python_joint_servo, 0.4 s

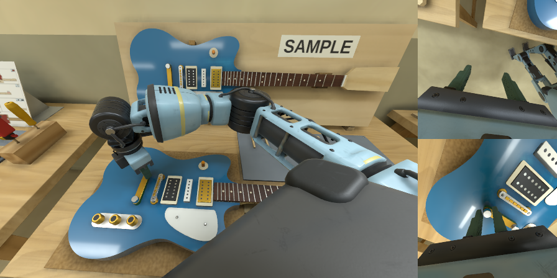R joints 112 12 -83 89 -95 95 -26, 496 2 918, 0 0 -100, -98 -21 0, 22. L joints 130 85 -81 126 104 -107 8, 354 400 1031, 0 0 -100, -59 -81 0, 70. Torso joints 397. Base. Head -32 45. Camera 187 -43 1303, 60 -37 -71, -53 -85 0
right.servo_j([1.958, 0.203, -1.455, 1.552, -1.664, 1.663, -0.446])
right.gripper.move(0.022)
left.servo_j([2.270, 1.477, -1.413, 2.205, 1.816, -1.863, 0.132])
left.gripper.move(0.070)
torso.move(0.397)
base.move(0.000, 0.000, 0.000)
head.move(-0.557, 0.785)

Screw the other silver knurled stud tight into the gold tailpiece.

right.servo_j([1.975, 0.203, -1.477, 1.551, -1.647, 1.647, -1.401])
left.gripper.move(0.069)
head.move(-0.555, 0.785)
